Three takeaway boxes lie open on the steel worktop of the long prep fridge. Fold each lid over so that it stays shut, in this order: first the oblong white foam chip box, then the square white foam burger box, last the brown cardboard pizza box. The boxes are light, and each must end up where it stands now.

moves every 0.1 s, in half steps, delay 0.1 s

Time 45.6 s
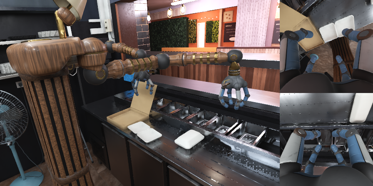C518 R633607491504600495513504599060t500460679i539500679m500540679r460500679e533541534 L497609579494599512584512446124t500577679i567500679m500433679r434500679e435520650

R529466480 L520576434506486499500t500491500i488500500m500512500r512500500
R513480490 L518574433506486499500t500489500i488500500m500512500r512500500e560556441
L518574435506486499500t500488500i487500500m500513500r513500500
L518576435506486499500t500488500i487500500m500513500r513500500
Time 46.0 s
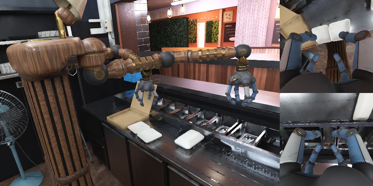C518 R638603488505600495513504599060t500460679i539500679m500540679r460500679e536538529 L502626565491598516589515457096t500563679i552500679m500448679r448500679e449531636

R494498501 L520576434504488498500t500487500i487500500m500513500r513500500
R496498499 L519576431504488498500t500487500i487500500m500513500r513500500
L521576432506486499500t500487500i494500500m500506500r506500500
L521576432506486499500t500487500i494500500m500506500r506500500
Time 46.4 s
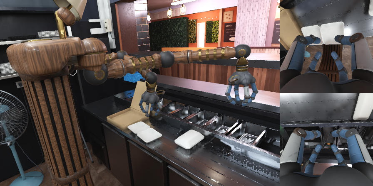C518 R638603488505600496513504599060t500460679i539500679m500540679r460500679e536538529 L507643551488597520593518467065t500547679i538500679m500462679r463500679e459542619

L520576434506486499500t500488500
L518570440506488499500t500495498i489500497m500511497r511500497
L515560446504488498500t500498499i498500499m500502499r501500499
R494496501 L512548456503490497500t500498500i501500500r499500500
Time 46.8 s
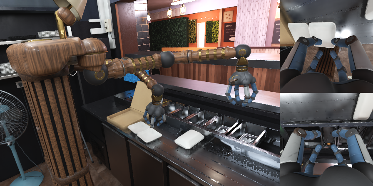C518 R638603488505600496513504599060t500460679i539500679m500540679r460500679e536538529 L512659537485596523595520478048t500537678i530500678m500469678r470500678e466553601

L508536468503494497500
L503518484
hold
hold
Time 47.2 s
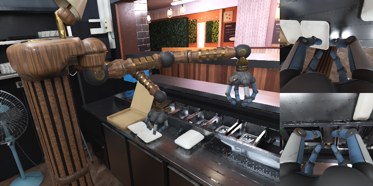C518 R638603488505600496513504599060t500460679i539500679m500540679r460500679e536538529 L514664533485596524596520481048t500534679i534500679m500466678r466500679e467557594

L497498500
hold
hold
L496496499
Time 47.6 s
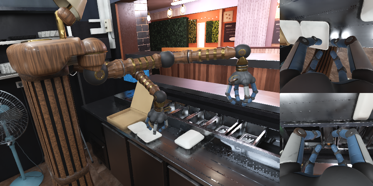C518 R638603488505600496513504599060t500460679i539500679m500540679r460500679e536538529 L514664533485596524596519481048t500534679i534500679m500466678r466500679e467557595

R493496502 L494496498
L494496501
hold
hold
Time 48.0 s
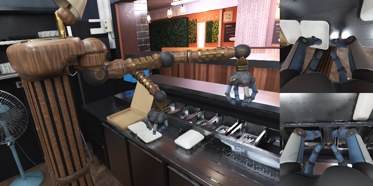C518 R638603489505600496513504599060t500460679i539500679m500540679r460500679e536538530 L513663533485596523596519481048t500534679i534500679m500466678r466500679e467557595

hold
L492528504
L488560508
L488576511500502500500
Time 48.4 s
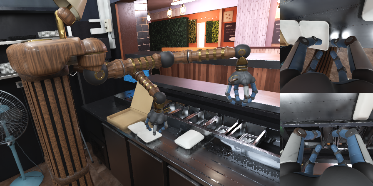C518 R638603489505600496513504599060t500460679i539500679m500540679r460500679e536538529 L512672534485596524596520480048t500534679i534500679m500466678r466500679e466561594

L491576511
L491566508
L491552508
L491534511
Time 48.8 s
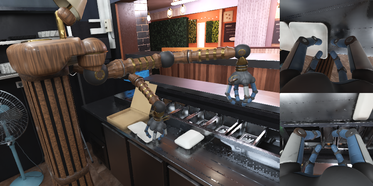C518 R638603489505600496513504599060t500460679i539500679m500540679r460500679e536538530 L511685536485596524596520480048t500534679i534500679m500466678r466500679e465569592

L490520510
L492508507
L496502502
hold
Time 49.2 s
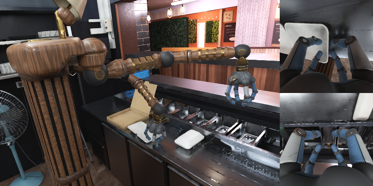C518 R638603489505600496513504599060t500460679i539500679m500540679r460500679e536538530 L510688537485596524596520480048t500534679i534500679m500466678r466500679e464570593

Lt500497500i497500500m500502500r503500500
Lt500495500i495500500m500504500r505500500
Lt500495500
Lt500495500i495500500m500504500r505500500
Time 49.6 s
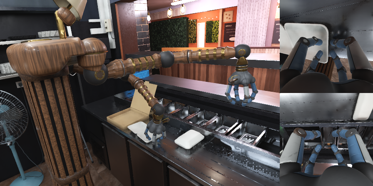C518 R638603489505600496513504599060t500460679i539500679m500540679r460500679e536538529 L510688537485596524596520480041t500530679i530500679m500469679r470500679e464570593

Lt500495500i495500500m500504500r505500500
Lt500495500i495500500m500504500r505500500
Lt500495500i495500500m500504500r505500500
Lt500495500i495500500m500504500r505500500
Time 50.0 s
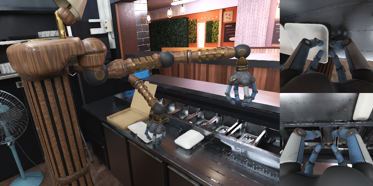C518 R638603489505600496513504599060t500460679i539500679m500540679r460500679e536538529 L510688537485596524596520480030t500524679i525500679m500474679r476500679e464570593

Lt500495500i495500500m500504500r505500500
Lt500495500i494500500m500505500r506500500
Lt500495500i494500500m500505500r506500500
Lt500495500i494500500m500505500r506500500
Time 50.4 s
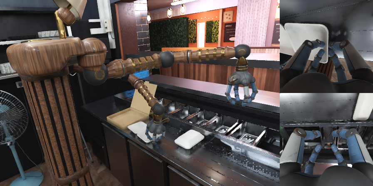C518 R638603489505600496513504599060t500460679i539500679m500540679r460500679e536538529 L510688537485596524596520480019t500517679i518500679m500479679r482500679e464570593

Lt500495500i494500500m500505500r506500500
Lt500495500i494500500m500505500r506500500
Lt500499500i499500499m500505500r507500499
Lm500505500r505500499
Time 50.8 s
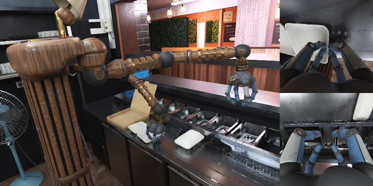C518 R638603489505600496513504599060t500460679i539500679m500540679r460500679e536538529 L510688537485596524596520480010t500513680i514499680m500484679r487500680e464570593

Lt500497499i495501498m500502499r504500498
Lt500493497i489501496m499506496r508499495
Lt500489494i483501492m499512492r514499491
Lt500488493i482501490m499514491r518500489
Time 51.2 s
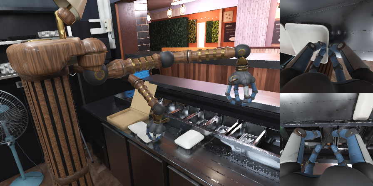C518 R638603489505600496513504599060t500460679i539500679m500540679r460500679e536538529 L510688537485596524596520480006t500512679i513499680m501486678r488500680e464570593

L496494499m499513492
L496476499
L496456502497500497500i484503491m498512493r516500490
L494446508485500490500
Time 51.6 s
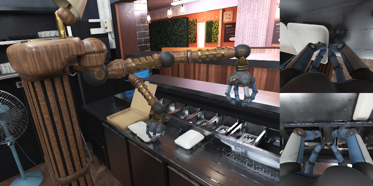C518 R638603488505600496513504599060t500460679i539500679m500540679r460500679e536538529 L510682537487597522596517479004t500511679i512498679m501487678r489500679e464567595

L492446514474500484500
L489450517467498481500
L487452520467498481500
L484452520465500482500
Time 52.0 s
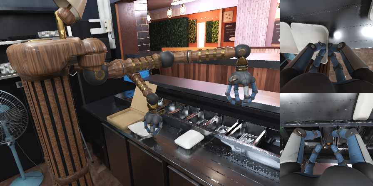C518 R638603489505600495513504599060t500460679i539500679m500540679r460500679e536538530 L509672539500600502597500478004t500511679i512498679m501487678r489500679e457561619

L484454520464500481500
R497498497 L483458525465500480500e422518610
L479460529467500481500
L478464531467500481500
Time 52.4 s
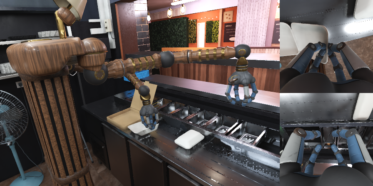C518 R638603489505600496513504599060t500460679i539500679m500540679r460500679e536538529 L506663543515596477596481480004t500511679i512498679m501487678r489500679e441563642

L477468532465500480500
L474470536465500480500i484504491m497511494r516499491
L473472537467500481500
L474476538467500481500
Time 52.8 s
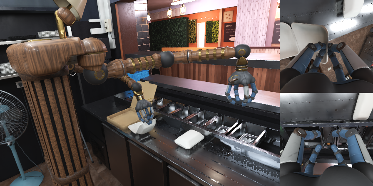C518 R638603489505600496513504599060t500460679i539500679m500540679r460500679e536538529 L501655551530583452591460488004t500511679i512498679m500487678r489500679e418570660

L473478537465500480500
L472482539465500480500
L472486542465500480500
L472490542467500481500
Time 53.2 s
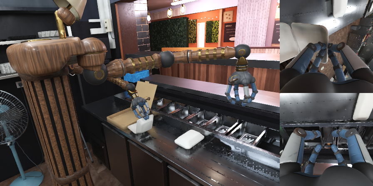C518 R638603489505600496513504599060t500460679i539500679m500540679r460500679e536538529 L497651558540565436584446499004t500511679i512498679m501487678r489500679e392579670

L472494542469500481500
L473498540469500481500
L473500540468502482500e379620456
L470502540467502481500e390614442
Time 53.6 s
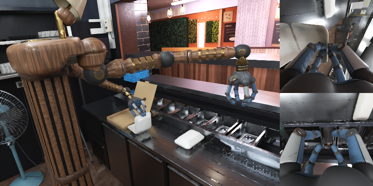C518 R638603489505600496513504599060t500460679i539500679m500540679r460500679e536538529 L492649567548543424576436512004t500511679i512498679m500487678r489500679e367597667

L472504542465500480500e403610430
L473508540465500480500e415614411
L472512539467502481500e436606400
L477512532473502483500e462580416
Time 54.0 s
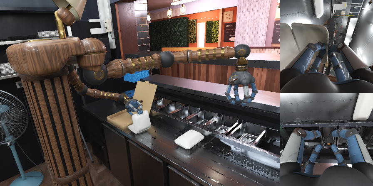C518 R638602489505600496513504599060t500460679i539500679m500540679r460500679e536538529 L485650577554512416564430531004t500511679i512498679m500487678r489500679e347619650

L482510522477502487500t500491494i486504491m497510494r515499491
L488508511486502492500t500496498i493502497m498504498r507500497
Lt500501500i501500500m500499500r499500500
Lt500501500
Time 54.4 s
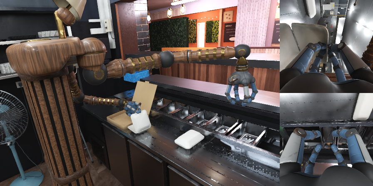C518 R638603489505600496513504599060t500460679i539500679m500540679r460500679e536538528 L484650579554502416560429536006t500512679i512498680m501486678r488500680e344627641

Lt500501500i501500500m500498500r498500500
R496496499 Lt500502499i502501499r498500499
Lt500504499i504501499m500496499r496500499
Lt500510500i511501499m499490500r488499499
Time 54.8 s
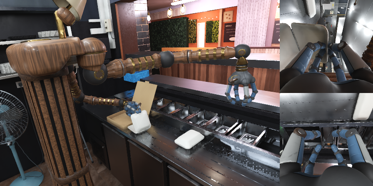C518 R638602489505600496513504599060t500460679i539500679m500540679r460500679e536538529 L484651579553503415561429536011t500515678i515498679m501484678r486500679e344627641

Lt500514501i516501500m499484501r485500500
Lt500516500i517501500m499481501r482500500
Lt500517500i517501501m500481501r482500501
Lm500488501
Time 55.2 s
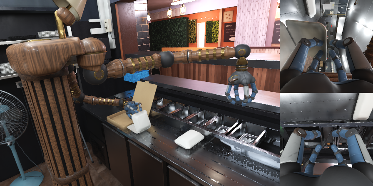C518 R638603489505600496513504599060t500460679i539500679m500540679r460500679e536538528 L484651579553503415561429536050t500534679i533500679m500464678r467500678e344627641

Lt500506500m500495500
Li503500500m500501500
Lm500501500
L492500509
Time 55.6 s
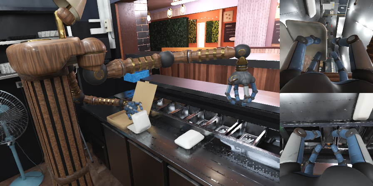C518 R638602489505600496513504599060t500460679i539500679m500540679r460500679e536538528 L484651579553503415561429536060t500540679i540500679m500460679r460500679e344627641

L484502523
L474498538503500503500
L466490549508500506500
L463482552515500510500
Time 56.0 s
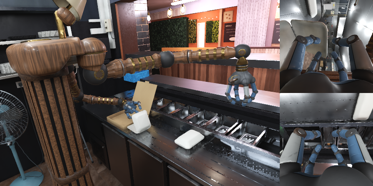C518 R638603489505600496513504599060t500460679i539500679m500540679r460500679e536538528 L479650586553506416562430534060t500540679i540500679m500460679r460500679e339623644

L466478549520500511500
L477480532515500510500
hold
L498498499
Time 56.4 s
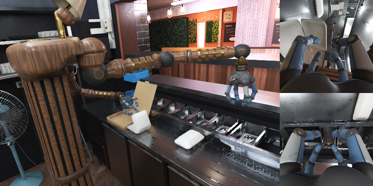C518 R638602489505600495513504599060t500460679i539500679m500540679r460500679e536538528 L474647594553518417567431527060t500540679i540500679m500460679r460500679e335612653

hold
hold
hold
L509466482514502508500e522466533
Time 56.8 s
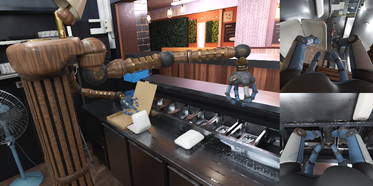C518 R638602489505600496513504599060t500460679i539500679m500540679r460500679e536538528 L475647594553518417567431527060t500540679i540500679m500460679r460500679e335612653

L523436462526502518500e544434561
L535432446532500523500e573422569
L544450438532500523500e596438553
L554478426531500522500e618468528
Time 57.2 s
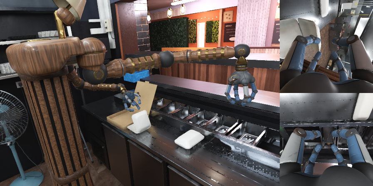C518 R638602489505600495513504599060t500460679i539500679m500540679r460500679e536538529 L482636584546544423578438512060t500540679i540500679m500460679r460500679e349598666

L555508421531498522500e630494504
L532528451531498522500e607484504
L503538490531498522500
L481536521531498522500
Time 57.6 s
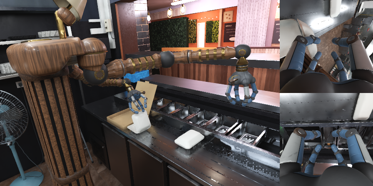C518 R638603488505600496513504599060t500460679i539500679m500540679r460500679e536538529 L490642574537567436588452500060t500540679i540500679m500460679r460500679e371592669

L470530535531500522500
L470530537531500522500
L474536533532500523500
L475544528531500525500
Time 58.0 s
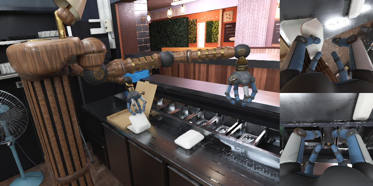C518 R638602489505600495513504599060t500460679i539500679m500540679r460500679e536538529 L483650582524585454595469491060t500540679i540500679m500460679r460500679e381579673

L478546524531500525500
L485542516531500525500
L491536505532500523500
L493542502532502523500
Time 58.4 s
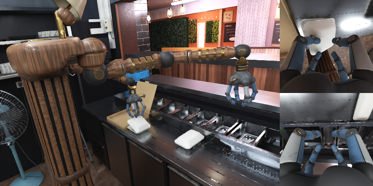C518 R638603489505600496513504599060t500460679i539500679m500540679r460500679e536538529 L480661587505597477599492486060t500540679i540500679m500460679r460500679e397571671

L494548501531502522500
L497546500519500515500
L496540499506500505500
L494528501
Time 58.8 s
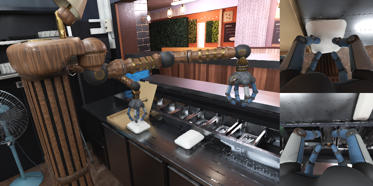C518 R638603488505600496513504599060t500460679i539500679m500540679r460500679e536538529 L479670587496599488599503486060t500540679i540500679m500460679r460500679e410570665

L495516503
L496508502
hold
hold
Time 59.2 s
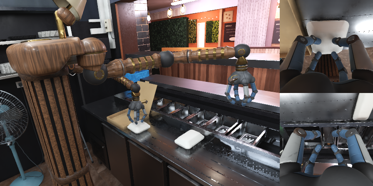C518 R638602489505600496513504599060t500460679i539500679m500540679r460500679e536538529 L479672588496599489599502485060t500540679i537500678m500460679r460500679e410571665

Li503500502
L497500497t500503500i507500502m500497500r497500500
L497482497498506499500t500509500i515500502m500492500r492500500
L496458499498514499500t500514500i523500501m500486500r487500499
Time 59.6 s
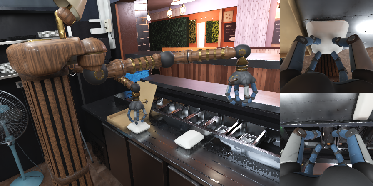C518 R638603489505600496513504599060t500460679i539500679m500540679r460500679e536538529 L479670587496599489598502482071t500546679i547500679m500455679r455500679e411570665

L498434506498520499500t500516500i520500500m500483500r483500500
L502420514501524498500t500513500m500485500r485500500e500452513
L506414531501528498500t500508500i505500500m500491500e493450515
L509416546501532498500i501500500e485446519
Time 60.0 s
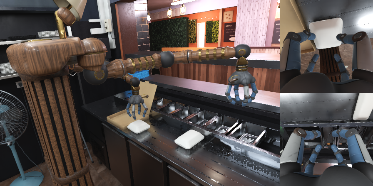C518 R638603488505600496513504599060t500460679i539500679m500540679r460500679e536538529 L480655591496599491594500466101t500561679i562500679m500440679r440500679e410560668

L513418557501532498500e482440519
L514418560500530500500
L514418560501530498500
L514420560501532498500
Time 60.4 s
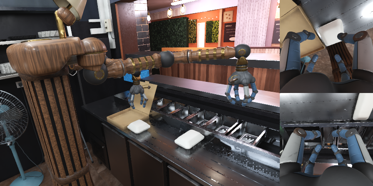C518 R638603489505600496513504599060t500460679i539500679m500540679r460500679e536538529 L484637604496600492583499445103t500562679i562500679m500439679r438500679e405546672

L512420561501532498500
L512418561501530498500
L514420560501530498500
L514424562503530497500
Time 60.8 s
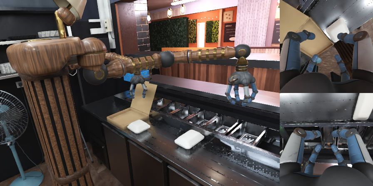C518 R638603489505600496513504599060t500460679i539500679m500540679r460500679e536538529 L487617619496600494566498424103t500562679i562500679m500439679r438500679e400535674

L518432571503530497500
L517442578501530498500
L520456587501530498500
L521470592503530497500
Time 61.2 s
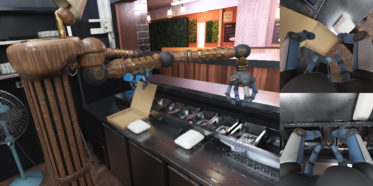C518 R638603488505600496513504599060t500460679i539500679m500540679r460500679e536538529 L491607634496600495549498413103t500562679i562500679m500439679r438500679e396529675

L523482596503532497500
L522488597503532497500
L522492597503530497500
L522492597505530497500
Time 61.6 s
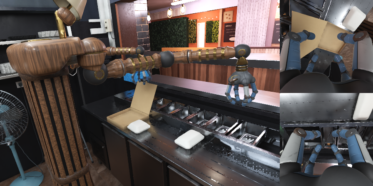C518 R638603489505600496513504599060t500460679i539500679m500540679r460500679e536538529 L497604655497600496527497404103t500562679i562500679m500439679r438500679e395529675

L522492597505530497500
L522492594503530497500
L520494587503528497500
L517494578504526495500
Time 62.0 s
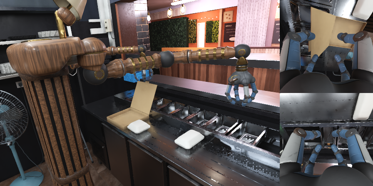C518 R638603489505600495513504599060t500460679i539500679m500540679r460500679e536538529 L502602676498600498504498400103t500562679i562500679m500439679r438500679e398530674

L514496562504520495500
L509496546504514498500
L504498524503508500500
hold
